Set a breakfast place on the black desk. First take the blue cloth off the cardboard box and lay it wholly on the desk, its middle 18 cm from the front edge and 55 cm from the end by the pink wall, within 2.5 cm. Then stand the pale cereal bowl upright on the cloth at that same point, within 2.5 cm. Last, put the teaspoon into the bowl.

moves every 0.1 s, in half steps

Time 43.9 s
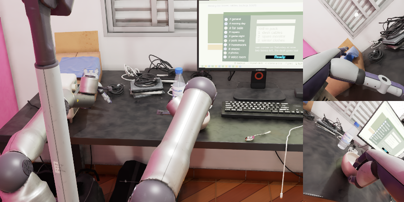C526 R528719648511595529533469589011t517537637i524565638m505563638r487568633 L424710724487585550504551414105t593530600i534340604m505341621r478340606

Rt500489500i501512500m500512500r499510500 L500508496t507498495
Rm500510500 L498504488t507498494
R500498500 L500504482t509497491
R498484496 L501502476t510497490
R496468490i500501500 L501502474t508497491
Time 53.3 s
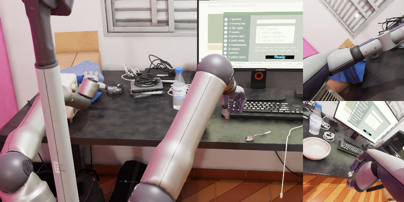C526 R564691617503600506553493585032t517527637i525576638m505576638r486577633 L424711719487585551504552415105t635497536i534340604m506339620r478340606

L499502474
L499500478
L500490486
L502482492
L512484484496494498500
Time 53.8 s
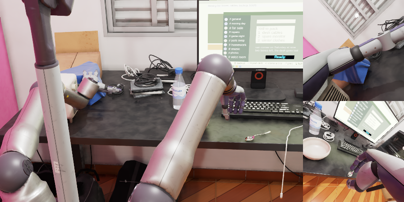C526 R564691617503600506553493585032t517527637i525576638m505576638r486577633 L424709715487585551505551414105t635497536i534340604m506342622r478340606

L523498471492488494500
L531508461490486494500
L529518461490484494500
L525534467490484492500
L517548476490486492500
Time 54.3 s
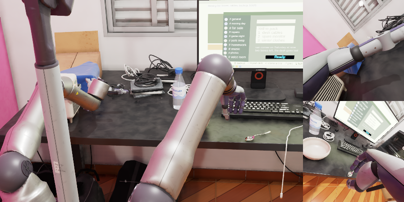C526 R564691617503600506553493585032t517527637i525576638m505576638r486577633 L431714705487590541520543412105t635497536i534340604m506342622r478340606

L508552486490488494500
L506546490492490496500
L504534492496494496500
L504524496496496496500
L500514498
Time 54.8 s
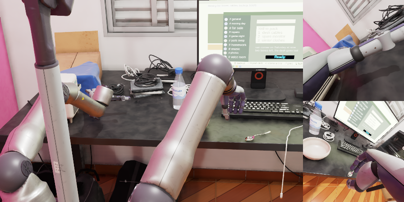C526 R564691617503600506553493585032t517527637i525576638m506576638r486577633 L432724703489593535528537412105t635497536i534340604m505342622r478340606

hold
L500500500
hold
hold
L492504510500498500500
L481510520500496500500
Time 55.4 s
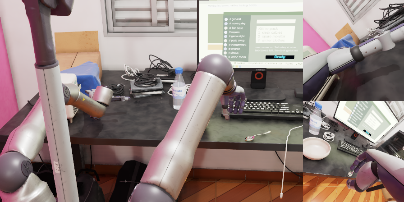C526 R564691617503600506553493585032t517527637i525576638m505576638r486577633 L431725704488593535529537412105t635497536i534340604m506342622r478340606

L475518525498494500500
L475522525498494500500
L481528520500494500500
L488532514
L494534510500500500500
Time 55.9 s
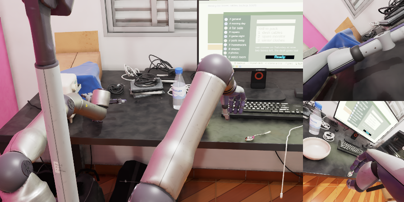C526 R564691617503600506553493585032t517527637i525576638m506576638r486577633 L426732709487593533533536413105t635497536i534340604m506342622r478340606

L494534506
L498530504
L498526504
L498520502
L498514502
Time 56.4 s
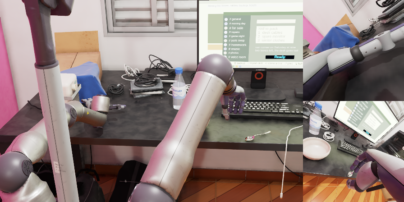C526 R564691617503600506553493585032t517527637i525576638m506576638r486577633 L425739710487593533533536413105t635497536i534340604m505342622r478340606

hold
L500504500
hold
hold
L500502498
L506502492
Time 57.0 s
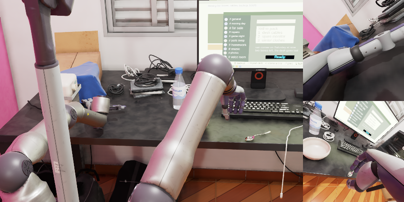C526 R564691617503600506553493585032t517527637i525576638m506576638r486577633 L425740710487593534533536413105t635497536i534340604m506340621r478340606

L516502486
L531502475
L543502465
L547502457
L545502455
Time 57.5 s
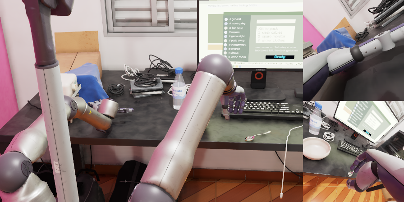C526 R564691617503600506553493585032t517527637i525576638m505576638r486577633 L435740702487593534533537413105t635497536i534340604m506340620r478340606

L539502453496502500500
L539502451496504498500
L533502449496504498500
L533502447494504498500
L529500445494504500500
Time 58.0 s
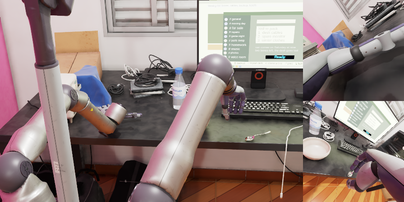C526 R564691617503600506553493585032t517527637i525576638m505576638r486577633 L445740688489594533530535411105t635497536i534340604m506339619r478340606

L527502445494506500500
L527502445494506498500
L525502443494506498500
L523500443494506498500
L521500443494506500500
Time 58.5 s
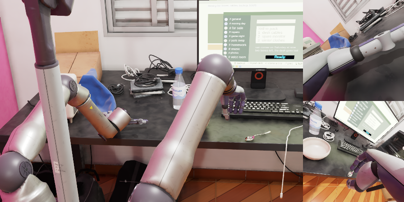C526 R564691617503600506553493585032t517527637i525576638m506576638r486577633 L452739672492595531526532409105t635497536i534340604m505338619r478340606

L517502450494504500500
L515502458494504498500
L511502468
L507502478496502500500
L504504488
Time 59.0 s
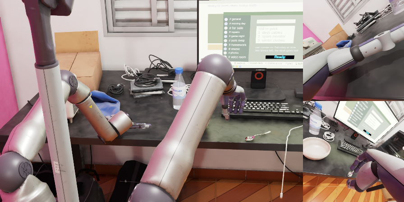C526 R564691617503600506553493585032t517527637i525576638m506576638r486577633 L455739662493595530523531408105t635497536i534340604m506338619r478340606

hold
hold
hold
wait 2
L502502500
L508502496496502498500
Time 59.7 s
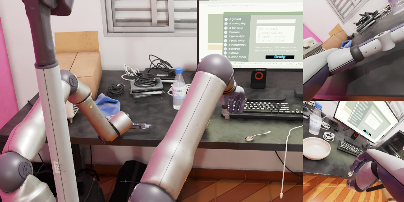C526 R564691617503600506553493585032t517527637i525576638m505576638r486577633 L456739662493595530523530408105t635497536i534340604m505338618r478340606

L520502491496506498500
L537502481494508500500
L551502473494512500500
L553502469494512498500
L553502465492512498500
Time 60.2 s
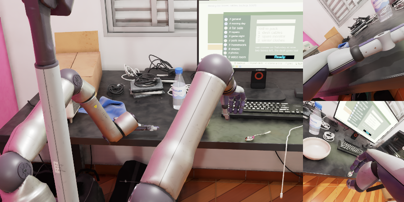C526 R564691617503600506553493585032t517527637i525576638m505576638r486577633 L466738656496596528516528405105t635497536i534340604m505338618r478340606

L551502463492512500500
L547502459494512500500
L543502455494514500500
L539502453494514500500
L537502451496512498500
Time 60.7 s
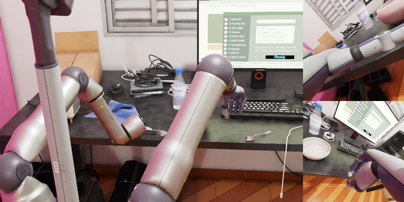C526 R564691617503600506553493585032t517527637i525576638m505576638r486577633 L478738645498597525505525403105t635497536i534340604m506337618r478340606

L535502449496510498500
L535502447496510500500
L533502449496510500500
L529502457496510500500
L525502465496508500500
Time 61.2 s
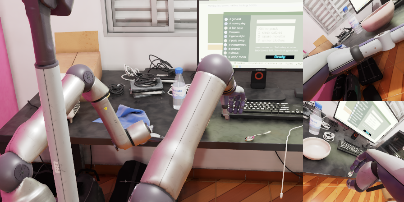C526 R564691617503600506553493585032t517527637i525576638m505576638r486577633 L487737631501597525496525403105t635498536i534340604m505338618r478340606

L519502474496506500500
L512502482496504500500
L506502492
hold
hold
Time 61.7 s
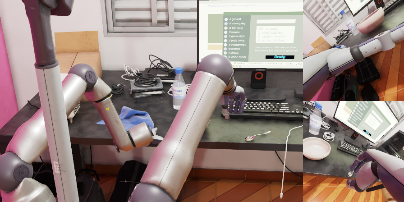C526 R564691617503600506553493585032t517527637i525576638m506576638r486577633 L490737627502597524494524403105t635498536i534340604m505338618r478340606

Rt500499500i500501500m500501500r500501500 L498478506496502500500t498504507i499506507m500514511r501510510
L496452510t485514542i494549533m500553519r505551528
L492436512496500502500t460517571i493560532m500554515r505554525
L490432514496500502500t429509578i495548519
L483436520496502502500t405491557i498524504r501515502
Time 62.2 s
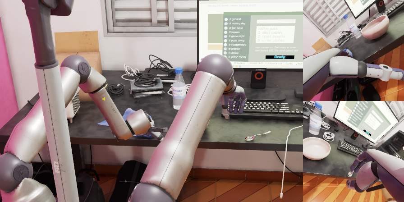C526 R564691617503600506553493585034t517526637i525577638m506577638r486578633 L488725629502598521493521403105t593517609i527397637m505393637r483393634

R496500502 L477446525494502502500t423484528i499514500m500509500r501510500
R478504509500498500500 L467458535494500500500i499512500m500512501r501512500
R454510517 L461468543494500500500t486488501i499512500m500512501r501512500
R429516524498496500500 L455478547494502500500t497489500i499512500m500512500r501512500
R413518530498494500500 L449482551494502500500t499489500i499506500m500512500r501512500
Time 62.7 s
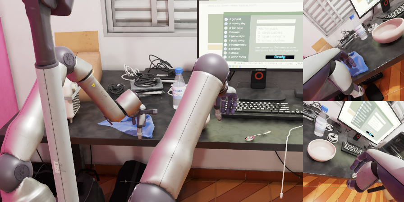C526 R555693620503600505552494585034t517526637i525577638m506577638r486578633 L479714638501599516491516402065t517495637i525418638m506410638r485410634

R405518532498494502500 L447486553494502502500t500490500i500505500m500513500r501512500
R405520532498494502500 L447486555494502502500t500490500i500503500m500506500r500505500
R407520532500494502500 L447486555496502500500t500489500m500505500r500504500
R409520532500494502500 L449486553496502500500t500489500
R409520534498494502500 L449488551494502500500t500497499i500503499m500503499
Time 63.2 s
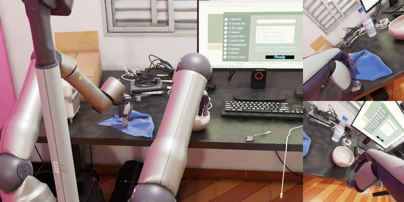C526 R530698628502600504547496588034t517526637i525577638m505577638r486578633 L464710653501599510489511401039t516478637i525423638m505423638r486422634

R409522536498494500500 L449488553494502502500t501489498i499508499m500505499
R415526542498494500500 L451494555494502502500t500499500i500499500m500500499
R421532548498494502500 L453502555494504500500t500492499i500501500m500501500
R423536554 L455510555496504500500t500501501i500496501m500498501
R427538556500496500500 L461518555496504502500
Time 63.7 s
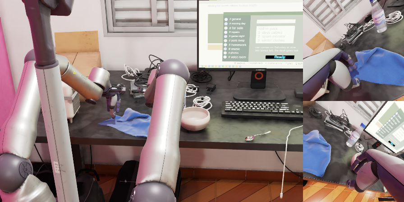C526 R507706640501600502542498591034t517526637i525577638m505577638r486578633 L451710667501600505486505401029t517471636i525426638m506425638r486422634

R429538556498494500500 L463526555496506502500
R433538554498494502500 L463528555496506502500m500499500
R437534550 L467528551496504502500t500501500
R449528541500498500500 L475522541496504502500
R459520531500498500500 L479516531
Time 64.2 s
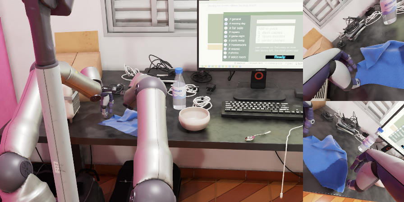C526 R489715654500600500539500592034t517526637i525577638m506577638r486578633 L442717681500600500481500402034t517474637i525424638m505423638r486422634

R471514523500498500500 L485512522498502500500
R486506514 L492506512
R496502504
hold
L502500500
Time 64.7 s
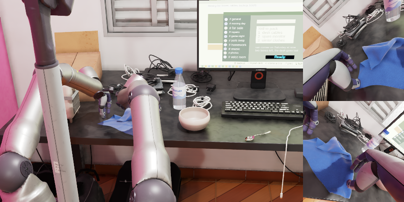C526 R485717657500600500538500593034t517526637i525577638m506577638r486578633 L439719684500600499480499402034t517474637i525424638m505423638r486422634

hold
hold
R502508490 L506508492t500497500i500502500m500501500r500502500
R503516480 L512514484t500493499i500505499m500502499
R501522474 L512520482t500498500i500502500m500501500
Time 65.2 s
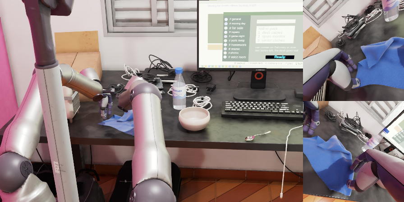C526 R486719655500600500538500593034t517526637i525577638m505577638r486578633 L441720682500600499480499402029t517471637i524426638m505424638r486424634

R499524474 L510522484t500501500i500499500m500501500
R500522484 L506522490
R502520494 L502518496
R500516498 L498514500500500500500
R500510500 L500510500
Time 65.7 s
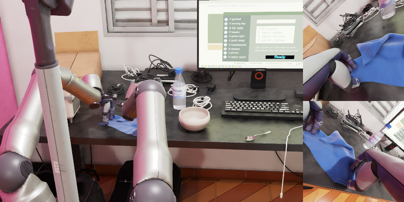C526 R486724651500600500538500593034t517526637i525577638m505577638r486578633 L443725680500600499480499402030t517472637i525425638m506425638r486424634

R500506500 L500506500
L500506500500500500500
hold
hold
hold
R500504500 Lm500499501
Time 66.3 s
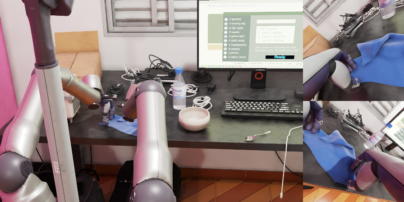C526 R486725651500600500538500593034t517526637i525577638m505577638r486578633 L443725680500600500480500402030t517472637i525426638m505426637r486424634

R500506500 L500508500
R500508500 Lt500499500
R500510500
Lm500498501
hold
Rt500500501m500500501
hold
Rt500502500i500498500m500498500r500498500 Lt500497500i500502500m500502501r500503500
R500510500t500505500i500496500m500494500r500496500 Lt500495500i500505500m500504500r500505500
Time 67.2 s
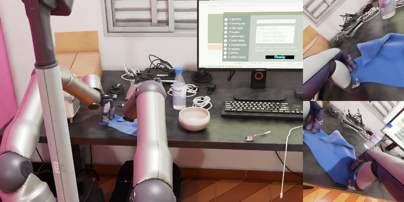C526 R486725651500600500538500593032t516527637i525576638m506576638r486576633 L443725680500600500480500402027t517471637i524427638m506427638r486426634

R500508500 Lt500495500m500505500r500505500
Rt500505500i500496500m500495500r500496500 Lt500495500i500505500m500505500r500505500
Rt500505500i500496500m500494500r500496500 Lt500495500i500505500m500505500r500505500
Rt500505500i500496500m500494500r500496500 Lt500494500i500505500m500505500r500505500
Rt500505500i500496500m500494500r500496500 Lt500493499i500505500m500505500r500505500
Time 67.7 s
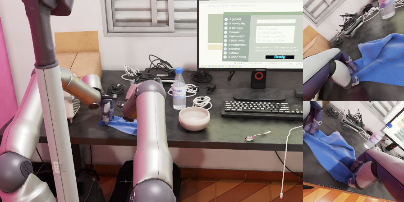C526 R486725651500600500538500593018t516533637i524569638m506566638r487570633 L443725680500600499480499402016t517467638i524435638m505435638r487434634

Rt500506500i500496500m500494500r500496500 Lt500492499i500505500m500505500r500505500
Rt500506500i500496500m500494500r500496500 L500508502t500492499i500505500m500505500r500505500
Rt500506499i500496500m500494499r500496500 L500506502i500505500m500505500r500505500
R500508500t500507499i500496500m500494499r500496500 Lt500495500i500505500m500505500r500505500
Ri500496500m500495500r500496500 Lt500495500i500505500m500505500r500505500
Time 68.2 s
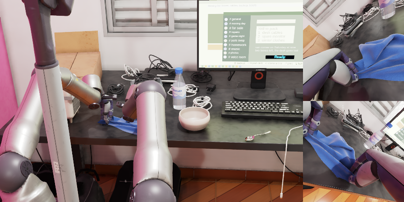C526 R486725651500600500538500593004t516540637i523563638m505557638r487563633 L443725680500600499480499402000t517460637i523443638m505443638r488442634

Ri500496500m500495500r500496500 Lt500495500i500505499m500505500r500505500
Rt500505500i500495500m500495500r500496500 L500508500t500493500i500505499r500504500
Ri500495500m500498500r500496500 Lt500491497i499506498m500502499
Rt500501499i500495500m500499499r500496500 Lt502478492i499514495m500507497
Rt500501499i499494499r500496500 Lt503467485i498521491m500511494
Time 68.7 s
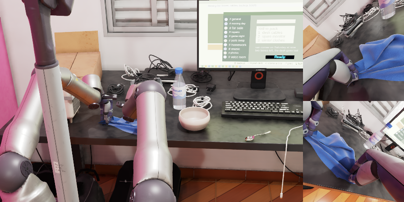C526 R486725651500600500538500593000t516540637i523557639m505555639r488557633 L443725680500600500480500402000t517459638i523444638m506445638r488447634

Rt501509497i500496498m500496498r500495500 L500508500t504464484i498522490m500512494
Rt502521494i499491496m500493497
Rt503532487i499485492m500490495
Rt504535485i499482491m500488494
hold
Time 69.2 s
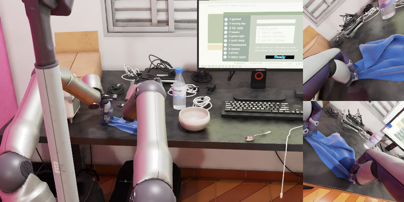C526 R486725651500600500538500593000t517542637i523557638m506555639r488553633 L443725680500600500480500402000t516459638i523445638m505446638r488447634

hold
hold
R500492498502498498500 L496490496502500500500
R498470494504498498500 L494470494504500500500
R494436492506498498500 L492436490508500498500
R490410490508498496500 L492410484510500498500
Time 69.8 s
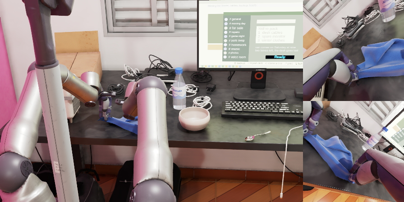C526 R485718650501600503537497593000t517543637i523557638m506555639r488553633 L442718679500600503480503402000t516459638i523445638m505446639r488447634

R488402486510498496500 L488400482510498498500
R490404484510498496500 L487402478510500498500
R487406480510498496500 L481408471510500496500
R481410473510498496500 L477412465510500496500
R475418467510496496500 L471418457510500498500
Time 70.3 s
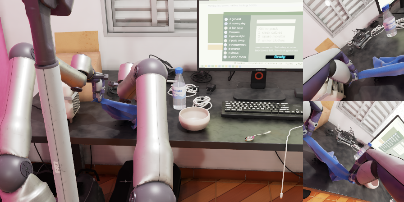C526 R481692645505599513535486593000t517543637i523557638m506556639r488553633 L437692672502599513481513403000t515459638i523445638m505445639r488447634

R473422463510496496500 L467420447510498498500
R471426461508498496500 L463426443510498498500
R469426457508498496500 L460428441510500498500
R467426455510498496500 L458428441510500496500
R469430457510498496500 L461432443510500496500
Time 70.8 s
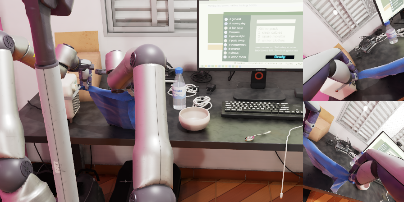C526 R474671635508597523532475592000t517543637i523557638m506556639r488553633 L428671657504597524482524405000t515459638i523445638m506445639r488447634

R471438463508498498500 L465440449508500498500
R477450469506498498500 L471448455506500498500
R483462478504498498500 L479462467504500500500
R488472484504500498500 L485474478504500500500
R494486492 L492486490
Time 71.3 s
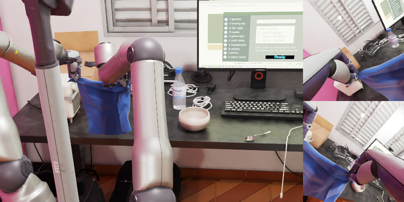C526 R468658627510595530530469590000t517543637i523557638m506556639r488553633 L421658647505595530483531406000t515459638i523445638m506445639r488447634

L496496496
R500500500
hold
hold
hold
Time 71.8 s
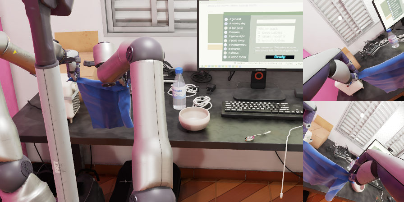C526 R468658627510595530530469590000t517543637i523557638m505556639r488553633 L420658646505595530483531406000t515459638i523445638m506445639r488447634

hold
hold
hold
hold
hold
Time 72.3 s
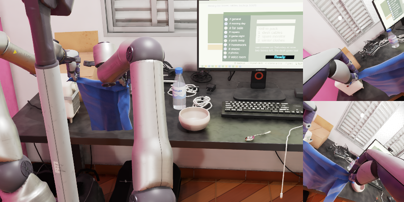C526 R468658627510595530530469590000t517543637i523557638m505556639r488553633 L420658646505595530483531406000t515459638i523445638m506445639r488447634

hold
hold
hold
hold
hold
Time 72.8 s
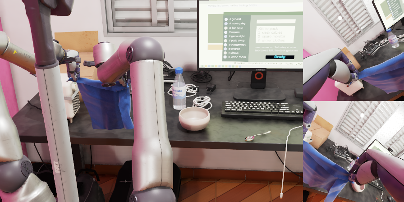C526 R468658627510595530530469590000t517543637i523557638m505556639r488553633 L420658646505595530483531406000t515459638i523445638m505445639r488447634

hold
hold
hold
hold
hold
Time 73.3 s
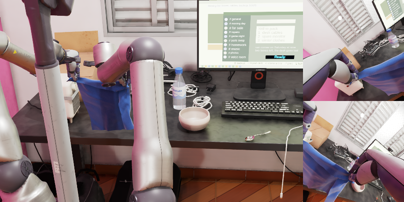C526 R468658627510595530530469590000t517543637i523557638m505556639r488553633 L420658646505595530483531406000t515459638i523445638m506445639r488447634

hold
hold
hold
hold
hold
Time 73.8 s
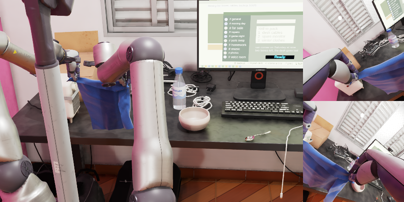C526 R468658627510595530530469590000t517543637i523557638m505556639r488553633 L420658646505595530483531406000t515459638i523445638m505445639r488447634

hold
hold
hold
hold
hold
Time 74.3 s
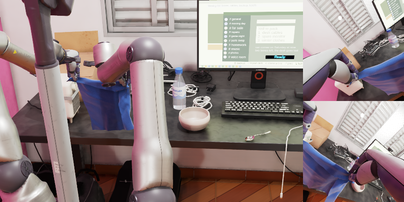C526 R468658627510595530530469590000t517543637i523557638m505556639r488553633 L420658646505595530483531406000t515459638i523445638m506445639r488447634

hold
hold
hold
hold
hold
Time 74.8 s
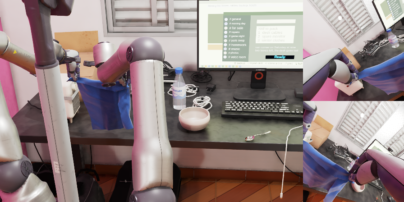C526 R468658627510595530530469590000t517543637i523557638m505556639r488553633 L420658646505595530483531406000t515459638i523445638m505445639r488447634

hold
hold
hold
R506506504500498500500 L506498498
R512512510 L510496498500498500500
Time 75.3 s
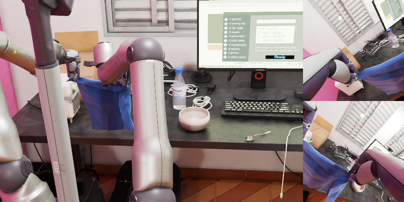C526 R468658627510595530529469590000t517543637i523557638m506556639r488553633 L421657646505595530483531406000t515459638i523445638m506445639r488447634

R518520514 L518494498
R522524519502498498500 L520494497
R523526521 L522492495498500500500
R523526521502498500500 L522492495
R523524523504498500500 L524492497498498500500
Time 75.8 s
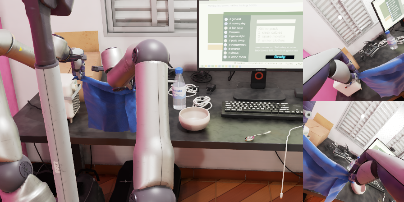C526 R473665632510595531528468591000t517543637i523557638m506556639r488553633 L426655645505595530483530406000t515459638i523445638m506445639r488447634

R523526521504498500500 L522492497
R520524519 L520494497
R518518514502498500500 L516494496
R514512512 L512496498
R510510508 L508496498
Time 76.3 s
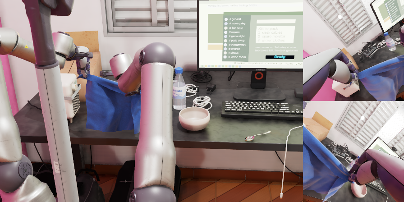C526 R479670637509594533526466590000t517543637i523557638m505556639r488553633 L431654644505596529484529406000t515459638i523445638m506445639r488447634

L504498500
hold
L500500500
hold
hold
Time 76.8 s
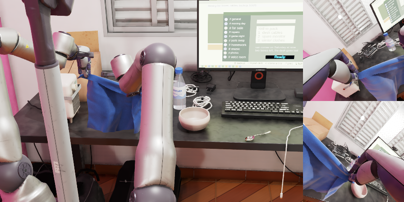C526 R479671637509594533526466590000t517543637i523557638m505556639r488553633 L432654644505596529484529406000t515459638i523445638m506445639r488447634

hold
hold
hold
hold
hold
